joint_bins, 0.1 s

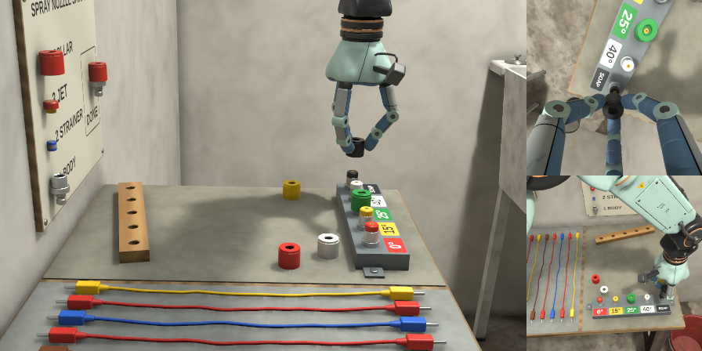R joints 51 32 103 10 40 -65, 295 -389 98, 0 0 -100, 99 12 0, 22, tips 0 -20 146, 16 9 146, -16 9 146. Torso joints 272. Camera 229 575 373, 19 -92 -33, -98 -21 2

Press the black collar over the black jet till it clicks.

128 129 130 128 123 128 9 128 136 122 119 122 119 138 123 119 128
